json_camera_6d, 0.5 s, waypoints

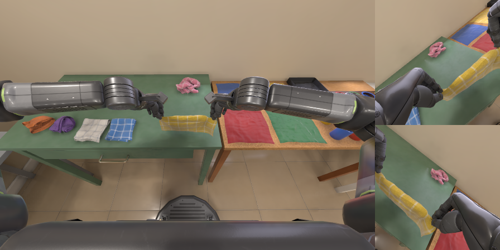R 108 -39 544, -13 61 78, -16 -79 59, 0, tips 15 38 125, 20 51 126, 4 51 126, -13 47 122, -28 48 109. L -114 -39 544, 13 62 78, -17 78 -60, 0, tips 15 -41 125, 20 -54 126, 4 -43 122, -13 -47 122, -28 -49 109. Base. Head 0 52. Camera 1419, 0 -60 -80
{"right": {"position": [0.108, -0.039, 0.544], "rotation": [-0.979, 0.046, -0.199, -0.157, -0.789, 0.594], "gripper": 0.000, "thumb": [0.015, 0.038, 0.125], "index": [0.020, 0.051, 0.126], "middle": [0.004, 0.051, 0.126], "ring": [-0.013, 0.047, 0.122], "little": [-0.028, 0.048, 0.109]}, "left": {"position": [-0.114, -0.039, 0.544], "rotation": [0.977, 0.053, -0.208, -0.170, 0.784, -0.597], "gripper": 0.000, "thumb": [0.015, -0.041, 0.125], "index": [0.020, -0.054, 0.126], "middle": [0.004, -0.043, 0.122], "ring": [-0.013, -0.047, 0.122], "little": [-0.028, -0.049, 0.109]}, "base": [0.000, 0.000, 0.000], "head": [-0.001, 0.907]}

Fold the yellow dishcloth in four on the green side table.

{"right": {"position": [0.102, -0.020, 0.529], "rotation": [-0.978, 0.045, -0.205, -0.162, -0.787, 0.596], "gripper": 0.000, "thumb": [0.019, 0.071, 0.109], "index": [0.019, 0.032, 0.118], "middle": [0.005, 0.041, 0.121], "ring": [-0.013, 0.046, 0.122], "little": [-0.028, 0.048, 0.109]}, "left": {"position": [-0.120, -0.020, 0.529], "rotation": [0.974, 0.054, -0.219, -0.177, 0.783, -0.596], "gripper": 0.000, "thumb": [0.019, -0.073, 0.109], "index": [0.019, -0.033, 0.117], "middle": [0.005, -0.040, 0.120], "ring": [-0.013, -0.047, 0.122], "little": [-0.028, -0.049, 0.109]}, "base": [0.000, 0.000, 0.000], "head": [-0.001, 0.907]}
